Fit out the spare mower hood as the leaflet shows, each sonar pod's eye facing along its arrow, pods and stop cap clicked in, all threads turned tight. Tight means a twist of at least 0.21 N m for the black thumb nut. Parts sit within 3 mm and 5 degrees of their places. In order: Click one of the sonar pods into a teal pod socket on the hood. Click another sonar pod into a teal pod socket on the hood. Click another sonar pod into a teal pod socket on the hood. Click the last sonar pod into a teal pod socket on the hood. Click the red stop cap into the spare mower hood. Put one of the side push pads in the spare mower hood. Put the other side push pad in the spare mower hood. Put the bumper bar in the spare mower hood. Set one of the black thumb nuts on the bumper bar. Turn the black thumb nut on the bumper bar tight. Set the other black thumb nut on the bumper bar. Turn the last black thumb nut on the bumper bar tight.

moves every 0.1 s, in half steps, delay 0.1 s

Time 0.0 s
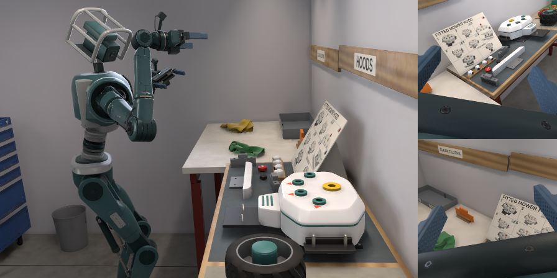C514 R492501625587507548548475416110e439569578 L458544731563507423429543445110e400609794

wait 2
B500498500
B501496499
B501495498
B501493498
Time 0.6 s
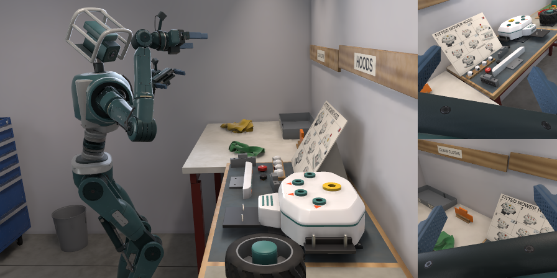C514 R493501624587507548548475416110e440569577 L458544730563507423428543445110e401609793

B502491498
B502489497
B502488496
B502487496
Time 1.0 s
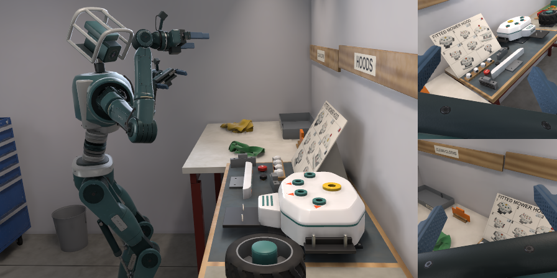C514 R494501619588507547548475416110e440569573 L461544725563507422428543446110e403609790

B503485496
B503483495
B503481495
B503480494
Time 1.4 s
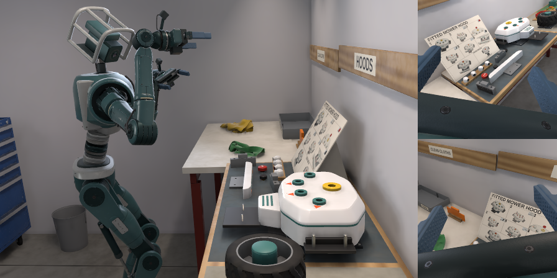C514 R496501611588507546546475415110e442569566 L464544717562507422427543447110e407609783

B504479494
B504477494
B504475493
B505474492
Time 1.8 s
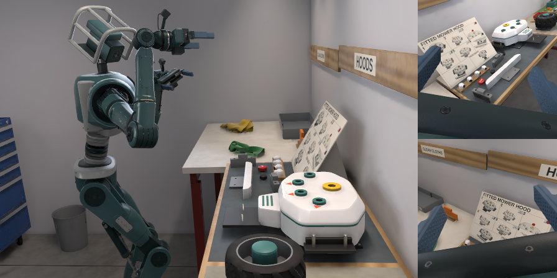C514 R499501600589507545545475414110e444569556 L469544707560507420426543448110e413609774

B505473492
B505472492
B505471492
B505469492
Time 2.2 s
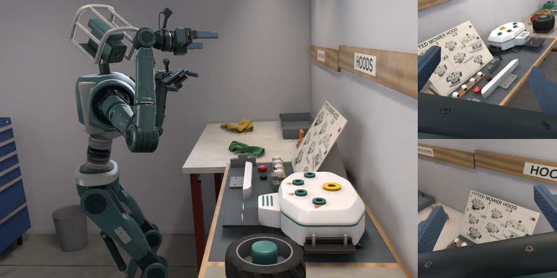C514 R502501586590507542543475413110e446569543 L475544693558507419425543450110e420609762

B505468491
B506467490
B506466490
B506465490
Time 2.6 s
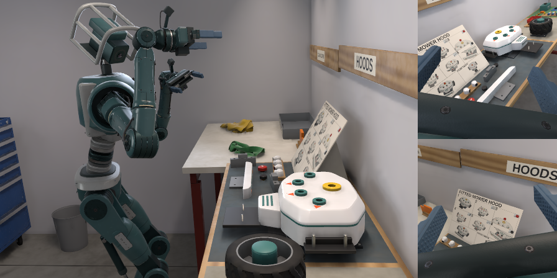C514 R505501569592507540540475412110e447569528 L481544677556507417424543452110e429609747

B506465490
B506464490
B506463490
B507462490
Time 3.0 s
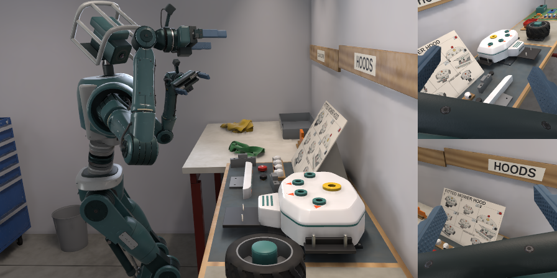C514 R508501550593507537537474411110e449569512 L487544659553507416422543454110e437609731

B507462489
B507462489
B506461489
B506461489
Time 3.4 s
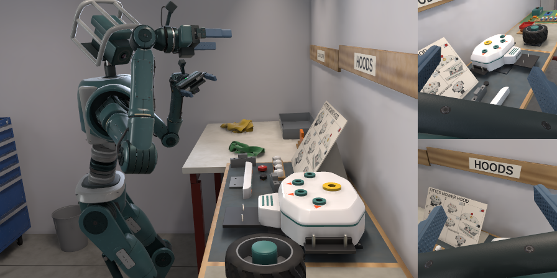C514 R511501530594507534534475410110e451569494 L494544639550507414421543457110e446609713

B507460489
B507460488
B507460488
B507460489
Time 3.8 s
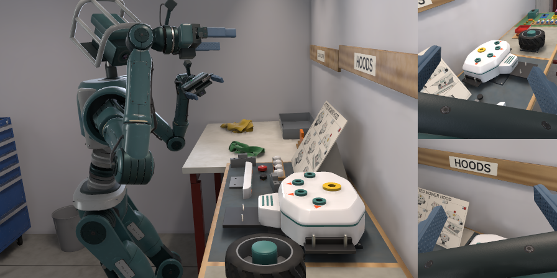C514 R512501508595507530531475408110e451569475 L499544618547507412419543460110e454609694

B507460489
B507460489
B506461489
B506461489
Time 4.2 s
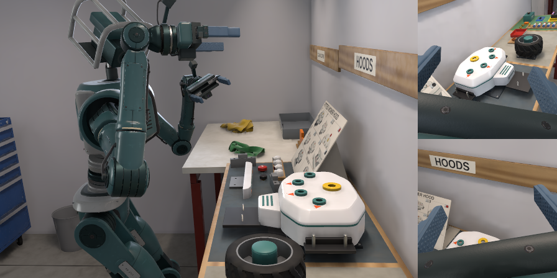C514 R514501487596507527528475407110e451569455 L504544597544507410418543463110e462609675

B507461489
B507461489
B507462489
B506462489
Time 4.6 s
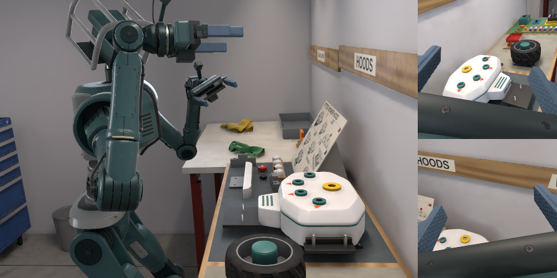C514 R514501466597507524525475406110e450569437 L509544577541507409417543466110e469609656

B506463489
B506464490
B506465490
B506465490
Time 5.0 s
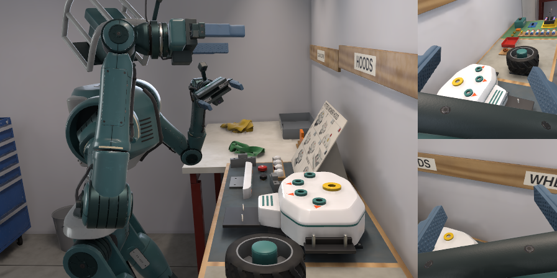C514 R514501447598507520522475406110e449569419 L512544557538507408415543468110e475609637

B506466490
B506467491
B506468491
B505469491
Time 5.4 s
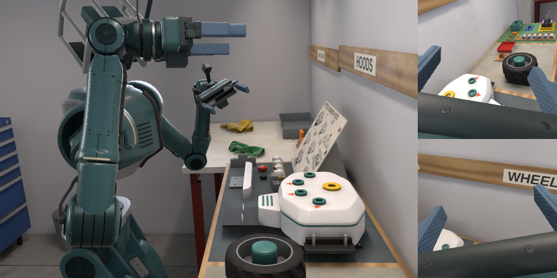C514 R513501429598507517519475405110e447569403 L514544540535507407415543471110e480609620

B505470492
B505472492
B505473492
B504474493
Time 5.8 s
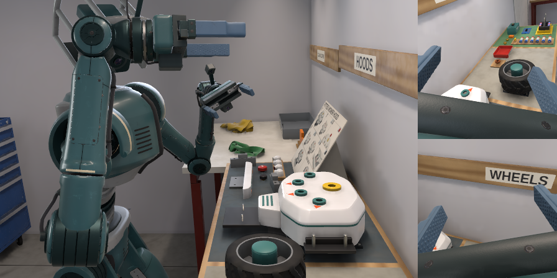C514 R512501413599507515516475405110e446569389 L516544524533507406414543473110e484609605

B504475493
B504477493
B504479494
B504480495
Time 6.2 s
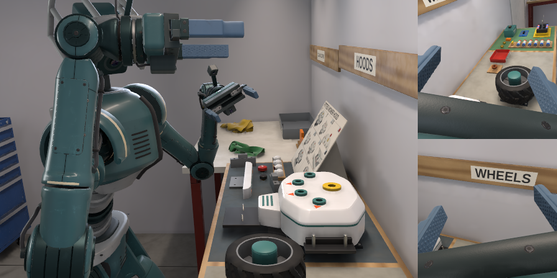C514 R510501400599507513514475404110e444569377 L517544511531507405413543475110e486609593

B503481495
B503483495
B503484495
B502486496
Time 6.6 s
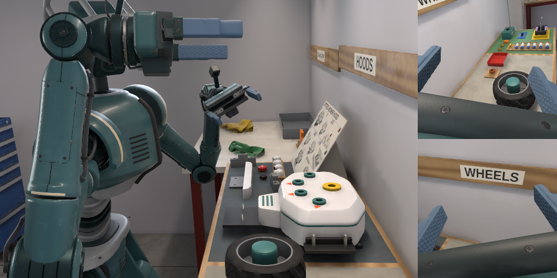C514 R509501391599507511513475404110e442569368 L518544501529507405413543476110e488609583

B502488497
B502490497
B502491497
B501492498
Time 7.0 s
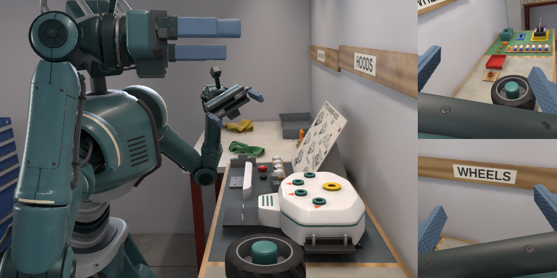C514 R508501385599507510512475404110e441569362 L518544495528507404413543477110e490609577

B501494499
B501497499
B500498499
hold
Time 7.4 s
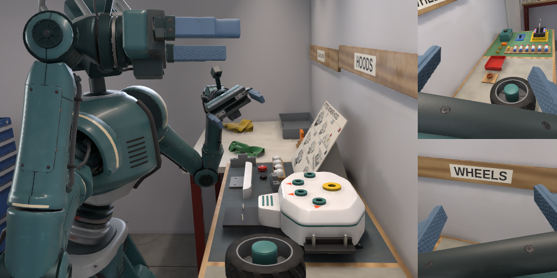C514 R508501382599507510511475404110e441569360 L518544492528507404413543478110e490609574

hold
hold
hold
L514506519500494502460
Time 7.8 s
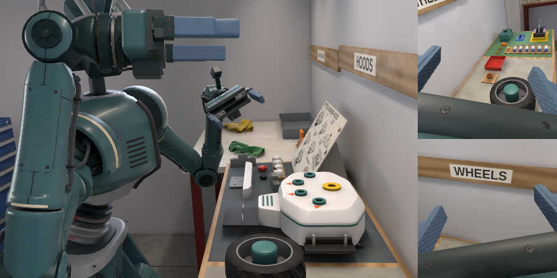C514 R508501382599507510511475404110e440569359 L518544492528507404413543478110e490609573

L528514537501488506460
L544522560499480510460
L558526577497476514460
L563528582499474514460
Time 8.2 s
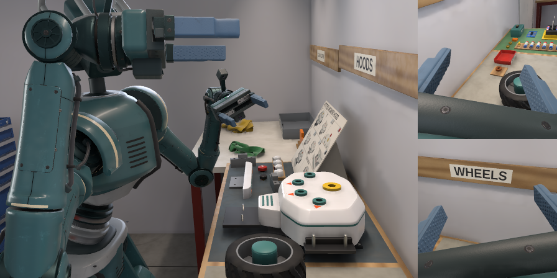C514 R508501382599507510511475404110e440569359 L526548502538508408413538468083e485611578

L563530582499472514467e464508524
L563530584499472514500e468508517
L563530584499472514500
L561530584499472514500
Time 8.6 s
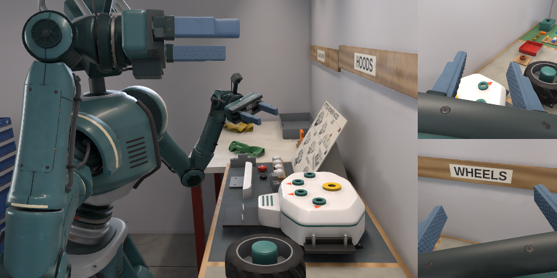C514 R508501382599507510511475404110e440569359 L540554521555513417418528450047e477613584

L559532584499472514500
L557532587499472514500
L555532589499472514500
L551534591499472514500e489498511
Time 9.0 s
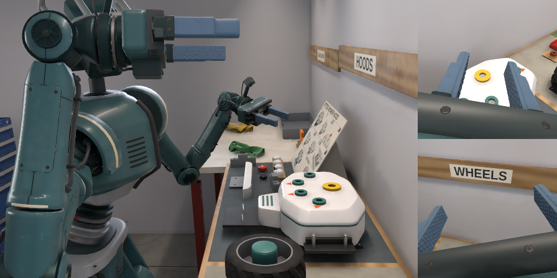C514 R508501382599507510511475404110e440569359 L553561541569519431428519433046e472612589

L548534592499472514500e491498509
L544536592499472514500e491494511
L542538592499472514500
L538538595499472514500
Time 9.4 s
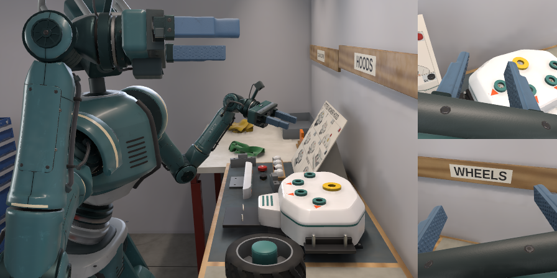C514 R508501382599507510511475404110e440569359 L563569561580527446442511419046e469611592

L534538595499472514500
L532540597499472514500
L530540597499472514500e501492510
L526540598499472514500e503490510
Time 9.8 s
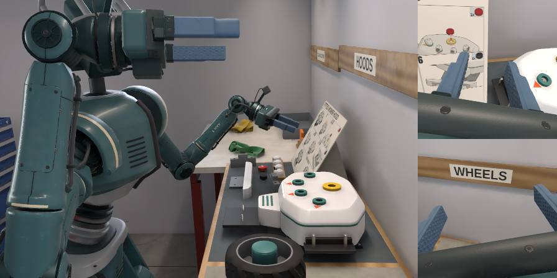C514 R508501382599507510511475404110e440569359 L571578583586536463459505409046e468609595

L524540598499472514500e503488514
L520542598499472514500e503486514
L516544599500472516500e505486514
L510542599499472514500e503484514
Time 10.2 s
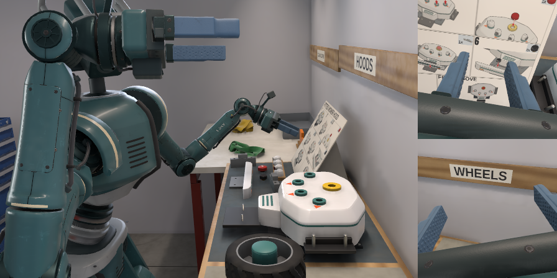C514 R508501382599507510511475404110e440569359 L576588604587545481479500402046e468607598

L504544600499472514500e503486514
L498544599499472514500e501486514
L494544597499472514500e501486514
L488546598499470514500e501484512
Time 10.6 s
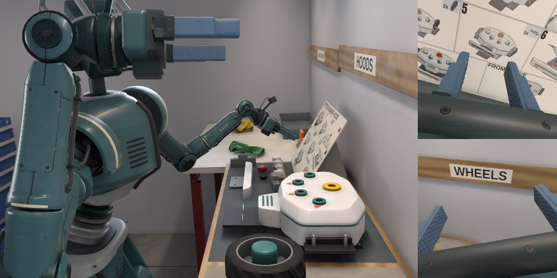C514 R508501382599507510511475404110e440569359 L576598627584555499500498400046e469603601

L482546596500470516500e501484512
L475546595500472516500e501484514
L473546591499474514500e501484514
L472546583499476512500e501486510
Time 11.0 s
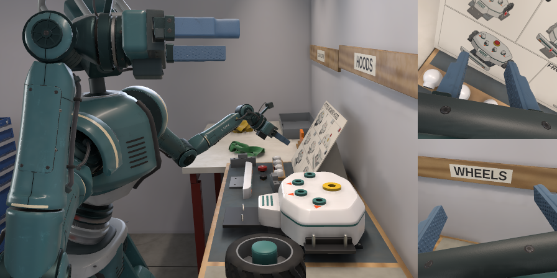C514 R508501382599507510511475404110e440569359 L572608648575564515522498402046e469600604

L475544571501478510500e503488508
L483536548501486508500e504494504
L490526525500492504500e504498502
L497514510
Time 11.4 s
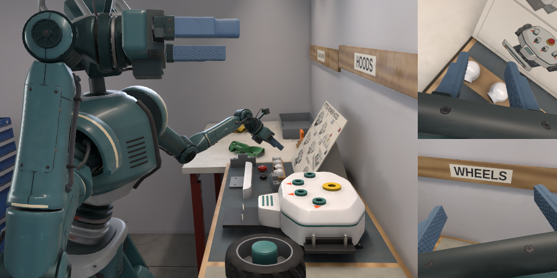C514 R508501382599507510511475404110e440569359 L567617661568569524534500406046e470597606

hold
hold
hold
hold
L500508504
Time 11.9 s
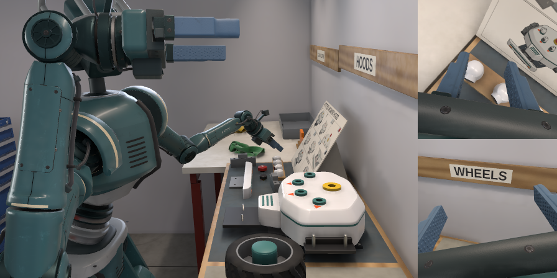C514 R508501382599507510511475404110e440569359 L567618662567569525535500406046e470597606

L501516510
L504524516500498500500
L504530518
L501534514
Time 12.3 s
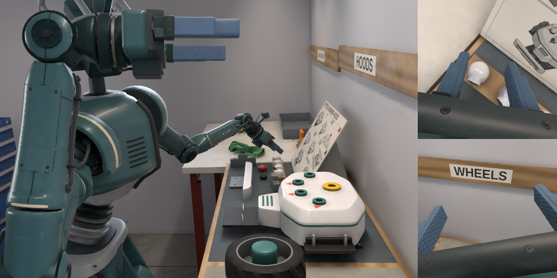C514 R508501382599507510511475404110e440569359 L568623664567570526536500407046e471597605

L501534508
L500532504
L500528500
L500520500
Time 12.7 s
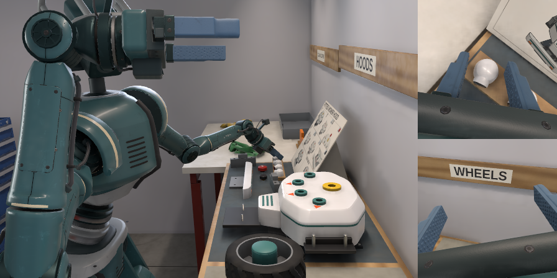C514 R508501382599507510511475404110e440569359 L568630666567569526536500407046e473597605

L500510500
hold
hold
L500502500500500502460
L500502500500500502460
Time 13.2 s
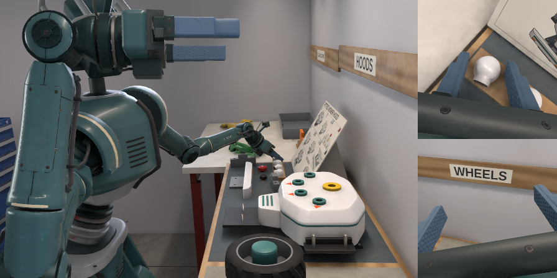C514 R508501382599507510511475404110e440569359 L568632666567569526536500407046e473597604

L500498500500500500460
hold
L500500500
hold
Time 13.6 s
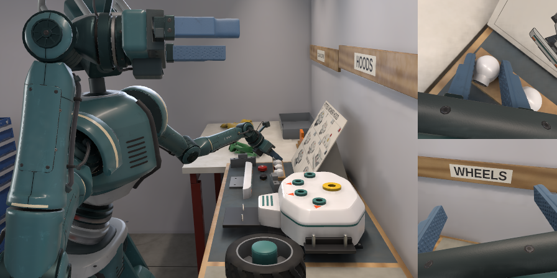C514 R508501382599507510511475404110e440569359 L568632666567570526536500407030e473597604

L500498500
L500492500
L500484500
L500474500
L500470500
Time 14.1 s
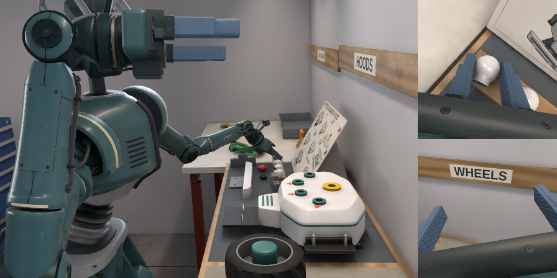C514 R508501382599507510511475404110e440569359 L568629666567570526536500407030e473597605

L500472500
L500482500e504500500
L500492500
hold
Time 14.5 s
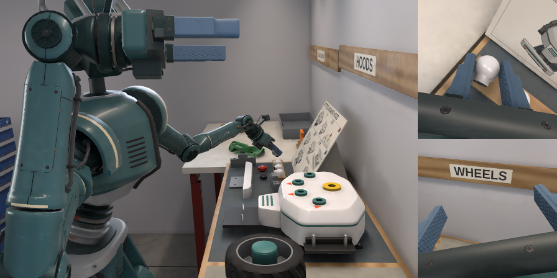C514 R508501382599507510511475404110e440569359 L568624666567570526536500407030e473596606

hold
hold
L500488480500508500500
L502474456500516500500
L503460429500524500500
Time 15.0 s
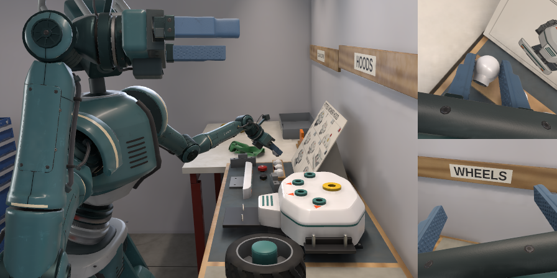C514 R508501382599507510511475404110e440569359 L568623664567570524534500406030e472596605

L503452411498532500500
L502450403498536500500e488508497
L502452401498538500500e494508497
L502458397500538500500e496506498
